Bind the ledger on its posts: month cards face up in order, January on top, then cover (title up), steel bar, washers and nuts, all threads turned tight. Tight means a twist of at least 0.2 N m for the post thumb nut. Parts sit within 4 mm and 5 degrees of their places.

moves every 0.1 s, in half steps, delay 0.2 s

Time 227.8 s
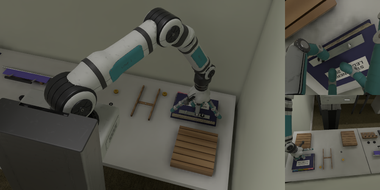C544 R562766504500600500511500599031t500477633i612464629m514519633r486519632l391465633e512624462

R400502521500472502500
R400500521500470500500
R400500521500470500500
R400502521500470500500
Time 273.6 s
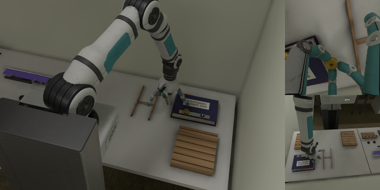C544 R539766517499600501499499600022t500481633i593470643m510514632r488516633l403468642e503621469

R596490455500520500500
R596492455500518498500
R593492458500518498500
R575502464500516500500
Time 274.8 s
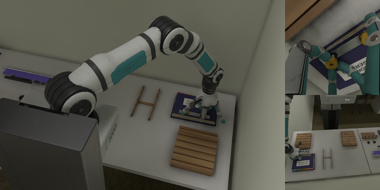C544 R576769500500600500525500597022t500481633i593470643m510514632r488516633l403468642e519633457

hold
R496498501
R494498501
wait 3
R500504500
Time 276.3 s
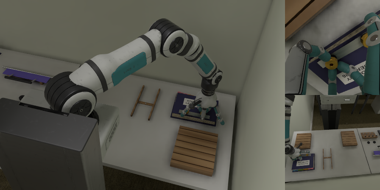C544 R576772501500600500525500597022t500481633i593470643m510514632r488516633l403468642e519636458

R498500498
R498504498
R500504498
R500502498t500503498m500499499r501497498l496499497
Rt500501500m500499500r500499500l499500499
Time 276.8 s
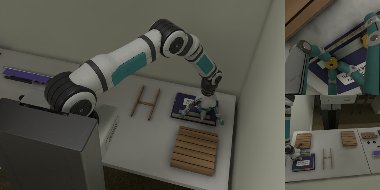C544 R576773501500600500525500597022t500481633i593470643m510514632r488516633l403468642e519637458

R498498498t500499500m500501500r499500500l499500500
Rr499501500
Rt500499500m501501500
Rt500499500r499501500
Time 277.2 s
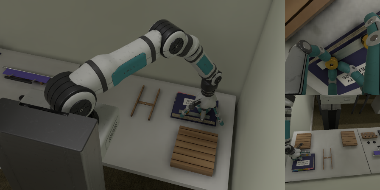C544 R576773501500600500525500597024t500480633i593470643m511515633r488517633l403469642e519637458

Rt500496500i501500499m502503500r498503500
Rt500495500m503504500r497504500
Rt500497500i506498497r498502500l496498497
Ri510496494l491497493
Ri512496492l491497493
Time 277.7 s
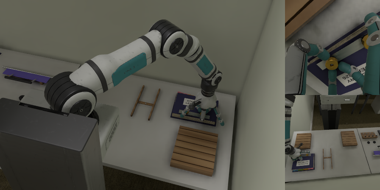C544 R576773501500600500525500597032t500475633i594470642m513518633r486520633l402468641e519637458

R498490500i512496491l491497493
R498478500i510497492l493497494
R498464498l494498495
R497458496
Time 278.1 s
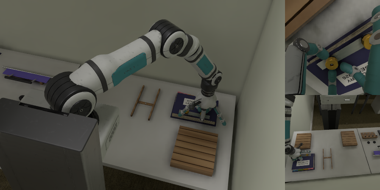C544 R576772501500600500525500597033t500475633i607465634m514520633r485520633l392465634e519635458

R500462498i502499498
R498474498
R498486498
hold
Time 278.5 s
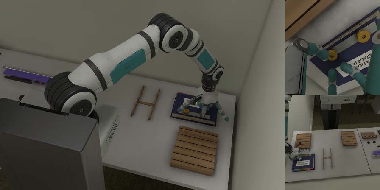C544 R576764501500600500525500597033t500475633i612464630m514520633r485520633l389464631e518629457

hold
Rm501501500
Rt500492506i497501503m505507506r496506506l502501502
Rt500476514i488504509m517523515r484522515l511504508
Rt500452516i479507515m528538516r473538516l520507514
Rt500447508i477508514m532544507r468545507l523507513
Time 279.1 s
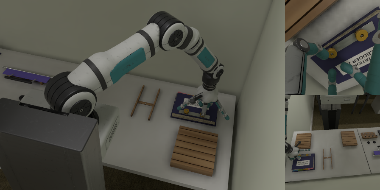C544 R576763501500600500525500597041t500471636i611464630m517523636r483523636l389464631e518629457

Rt500460500i483505509m523531500r477532500
Rt500478496m514519496r486519496l509503504
Rm506508498
Rt500497499
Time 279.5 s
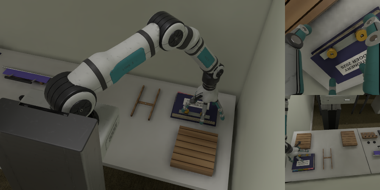C544 R576763501500600500525500597152t500415648i588471646m549568648r451568648l413471646e518629457

hold
R498498500500498500500t500503500i498501500m499499500r501499500l502500500
R500498500500484500500t500510500i495502500m497496500r503496500l505501500
R500498498500464500500t500513500i492503500m495493500r505493500l508502500
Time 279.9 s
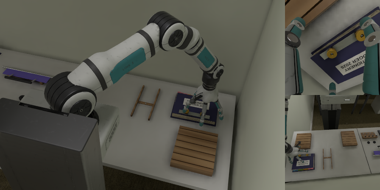C544 R576763501500600500525500597158t500410646i586472646m553573647r447572646l414472646e518629457

R500498498500454500500t500511500i491503500m494492500r506492500l509503500
R498498498500452500500t500507500i490503500m494492500r506492500l510503500
R498498498500452500500t500505500i490503500m494492500r506492500l510504500
R498498498500452500500t500504500i490504500m494491500r507491500l510504500
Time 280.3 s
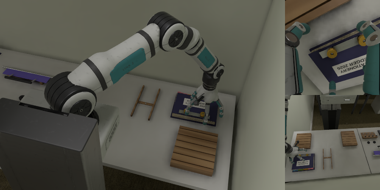C544 R576764501500600500498500600141t500424647i576475647m547565647r453564647l424475647e518630457

R498498498502452500500t500504500i489504500m494491500r507491500l511504500
R498498498502452500500t500505500i489504500m494491500r507491500l511503500
R500498498500452498500t500506500i489504500m493491500r507491500l511503500
R500498500500452498500t500508500i489503500m493491500r507490500l511503500
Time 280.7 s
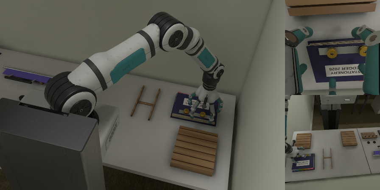C544 R576764501499600500461499592121t500429647i564479647m540555647r461554647l436480647e518629457

R498498500500452500500t500508500i489503500m493491500r507490500l511504500
R498498498500452500500t500509500i488504500m493491500r507490500l511504500
R500498498500452500500t500509500i489504500m493491500r507490500l511504500
R500498498500452500500t500509500i489504500m493490500r507490500l511504500
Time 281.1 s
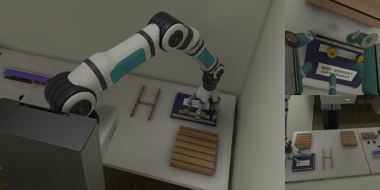C544 R576764501500600500431500572097t500438647i551483647m532544647r469543647l449483647e518630457

R498498498500452500500t500509500i489504500m493490500r507490500l512504500
R498498498500452500500t500510500i488504500m493490500r507490500l512504500
R498498498502454500500t500511500i488504500m493490500r507490500l512504500
R498500498502454500500t500511500i488503500m493490500r507490500l512504500
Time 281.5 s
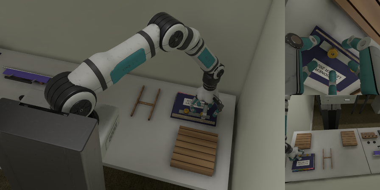C544 R576764501499600500409500542071t500449647i538488647m524533647r477532647l462488647e518630457

R500498498500452498500t500511500i495501500m496495500r503495500l506502500
R500498498500452498500t500511500i495502500m496495500r503496500l506502500
R498498498500452500500t500511500i497501500m497496500
R498498498500452500500t500506499i498501499m498498499r501498499l502501499
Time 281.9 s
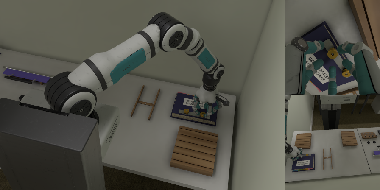C544 R577764501500600500400500506047t500463647i527491647m517524647r484522647l473492647e518630457

R500498500500452500500t500504498i492502497m495493497r504494497l507502497
R498498498500454500500t500502500i499500500m499499500r501499500l501500500
R498504498500468500500t500500501m500499500
R498512498t500502500i498501499m498497499r502498499l503501499
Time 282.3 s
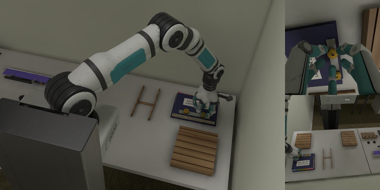C544 R577764501500600500405500470034t500472646i522493645m514519646r486519646l478493646e518630457

R498518498t500500501i501500500m501501500r499501500l498499500
R498522498t500501500l499500500
R500518500t500503499i497501499m499498499r502498499l502501499
R498510498t500503500i501500501m501501501r499501501l499499501
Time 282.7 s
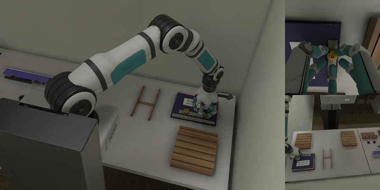C544 R577768501500600500408500461033t500473647i522493646m513518646r487518646l478493646e519633458

R498504498t500502500
hold
hold
Rl499500500
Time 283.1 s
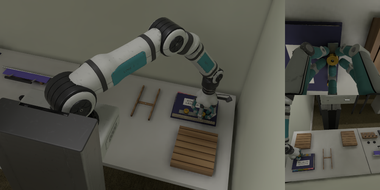C544 R577770501500600500408500461032t500475647i523493646m514519647r486519646l478492647e519635458

Rt500501500i499500500m499499500r501499500l501501500
Rt500504500i496501500m497496500r503496500l505502500
Rt500505500i495501500
Rt500505500i495502500m496495500r503496500l505502500
Rt500505500i495502500m496495500r504495500l506502500
Rt500505500i495502500m499499499r501500499l506502499
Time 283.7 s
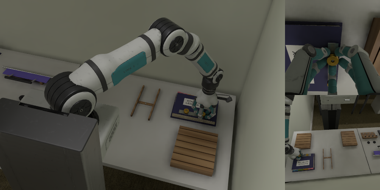C544 R577770501500600500408500461025t500480647i519494647m512516647r488517647l481494647e519635458

Rt500501500i498501499m498497498r502498499l502501499
Rt500503498i494502496m495493496r505494496l507502496
Rt500506496i489503494m492488494r508489494l511504494
R498498498t500508495i487504492m490487492r509487492l514505492
R498498498502502500500i487505493
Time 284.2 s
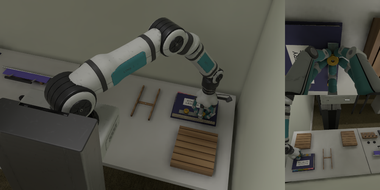C544 R577770501500600500408500461022t500482646i518494647m511515647r489516647l483494647e519635458

R498498498500534500500r508489493
R498496498500576500500
R498496498500596500500
R500496498500600500500
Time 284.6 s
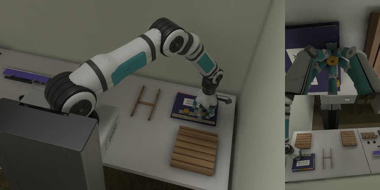C544 R577770501500600500401500488021t500482646i517494647m511515647r489515647l483494647e519635458

R500496500500602500500
R498496500500602500500
R498496500500602500500
R498496500500602500500i488506493r506488493
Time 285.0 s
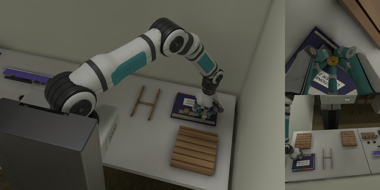C544 R577770501499600500420499561021t500482646i517494647m511515647r489515647l483494647e519635458

R498496500500602500500
R500496500500602500500
R500496500500602500500
R500496500500602500500
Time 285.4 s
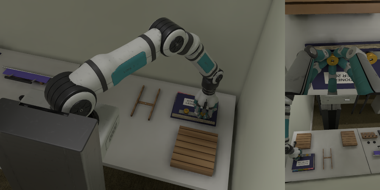C544 R577770501500600500486500599021t500482646i517494647m511515647r489515647l483494647e519635458

R500496500500602500500
R500496500500602500500
R500496500500602500500
R500496500500602500500
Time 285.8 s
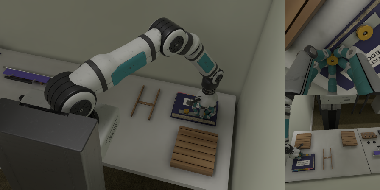C544 R577770501500600500559500581021t500482646i517494647m511514647r489515647l483494647e519635458

R500496498500602500500
R500496498500602500500
R500496500500602500500
R500496500500602500500
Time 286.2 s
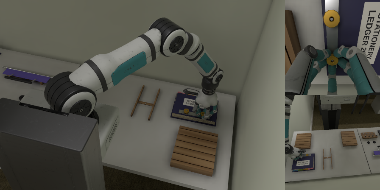C544 R577770501499600500599501516021t500482646i517494647m511514647r489515647l483494647e519635458

R500496498500602500500
R500496498500602500500
R500496498500602498500m492489493r507490494l513507492
R500496498500602498500
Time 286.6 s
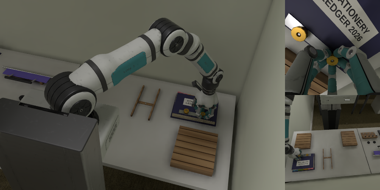C544 R577770501499600500582501443021t500482646i517494647m511514647r489514647l483493647e519635458

R500496498500602500500
R500496498500602500500
R500496498500602500500
R498496498500602500500t500505497i492504496m495493496r505493496l509504495
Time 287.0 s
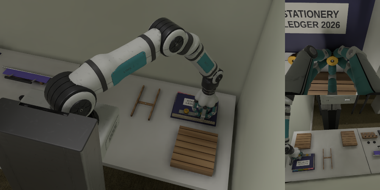C544 R577770501500600500518500402021t500482646i517494646m511514647r489515647l483494647e519635458

R498496498500602500500t500501499i498501499m499498499r501498499l502501499
R498496498500594500500t500499500i501500500m500501500r499500500l499500500
R500494498500524500500
R498494498500444498500t500499500i501500500m500501500r500500499l499500500
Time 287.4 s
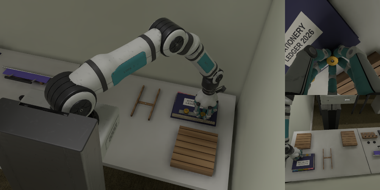C544 R577770501499600500446500416023t500481646i518493647m512515648r488516647l481494647e519635458

R498494500500406498500t500499500r500501500
R498496498500398500500t500496500i504499500m503502499r499503499l497499499
R498498498500398500500r498504499
R498498498500398500500t500498500
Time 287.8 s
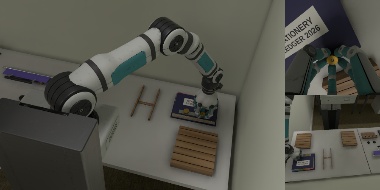C544 R577770501500600500500500400026t500479646i519493647m512517647r487517647l480493647e519634458

R498498498500398500500m502503500r499502500
R498498498500398500500m501502500l499500500
R498498498500398500500t500499500i501500500m500501500
R498498498500398500500r501499500
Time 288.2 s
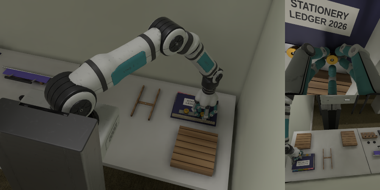C544 R577770501500600500570500429032t500477646i522493647m515519647r485520646l477492647e519634458

R500498498500400500500
R500498498500400500500
R498498500500398500500
R498498500500398500500
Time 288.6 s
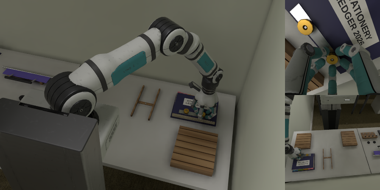C544 R577770501500600500600500498032t500476646i523492647m514519647r486519646l477492647e519634458

R498498498500398500500
R498498498500398500500
R498496498500398500500
R498496498500398500500
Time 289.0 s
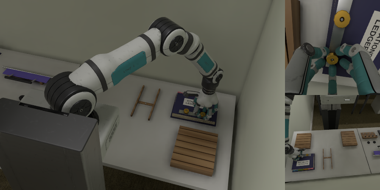C544 R577770501500600500573500569032t500476646i523492647m514519647r486519646l477492647e519635458

R498498498500398500500
R498498498500398500500
R498498498500398500500
R498498498500398500500
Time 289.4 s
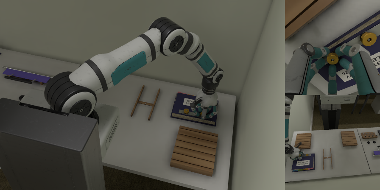C544 R577770501500600500503500600032t500476646i523492647m514519647r486519646l477492647e519635458

R498498498500398500500
R498496500502398500500
R500496500502398500500
R500498498500398498500
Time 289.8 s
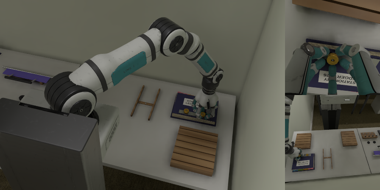C544 R577770501499600500432499574032t500476646i523492647m514519647r486519646l477492647e519635458

R498500498500398498500
R496500499500400500500t500502500i497501500m498498500r501498500l503501500
R498500498500400500500t500504500i495502500m497496500r502497500l505502500
R500498498500406500500t500504500m497496500r503497500l505502500
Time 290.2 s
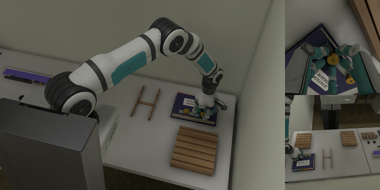C544 R577770501500600500400500506031t500476646i523493647m514519647r486519646l477492647e519635458

R498498498500440500500t500504501i495502500m497496500r503497501l505502500
Rt500504501i495502500m497495500r501498501l506502500
Rt500505500i499500499m500499499r500500499l501501499
R498498498502500500500t500502498i495501497m497496497r503496497l505502497
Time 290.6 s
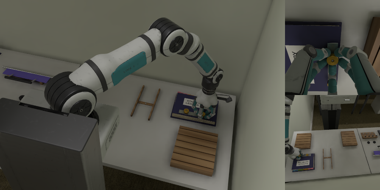C544 R577770501500600500408500461024t500481647i518494648m511516648r488516648l482494648e519635458

Rt500505496i490503494m494492494r506492494l509504494
Rt500508495i486504493m492488493r509488494l514505493
R500496500500508500500r508489494l513505493
R500496500500544500500r508490494
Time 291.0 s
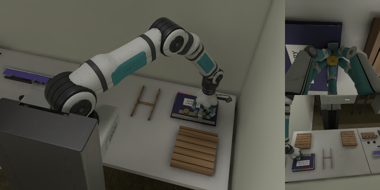C544 R577770501500600500408500461021t500482646i518495647m511515646r489515646l483494647e519635458

R500496498500582500500
R498496498500598500500i487504493m491490493
R498496498500600500500
R498496498500602500500
